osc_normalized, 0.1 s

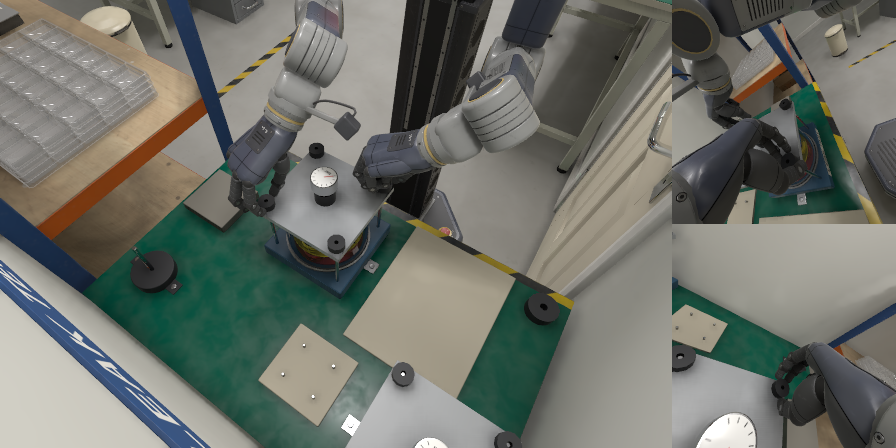R 509 -11 164, 6 -2 -100, 96 -26 7, 24, tips 4 26 123, 25 63 125, 5 68 126, -10 41 57, -22 41 51. L 375 126 163, 2 -7 -100, -25 97 -7, 17, tips 36 -31 122, 23 -69 125, 4 -58 123, -10 -42 57, -22 -42 52. Base. Camera 761 305 691, -44 -32 -84, -56 83 -2

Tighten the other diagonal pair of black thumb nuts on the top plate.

[-0.004, -0.002, 0.001, 0.003, 0.001, 0.307, 0.17, 0.020, -0.007, 0.002, -0.005, 0.018, 0.000, 0.000, 0.000, 0.000, 0.000, 0.000, 0.000, 0.000, -0.001, 0.007, -0.003, -0.001, 0.004, -0.002, -0.002, 0.311, 0.19, -0.032, 0.016, 0.004, 0.000, 0.000, 0.000, 0.006, -0.040, 0.005, 0.000, 0.003, 0.014, 0.001, 0.006, 0.013, 0.000, 0.000, 0.000]
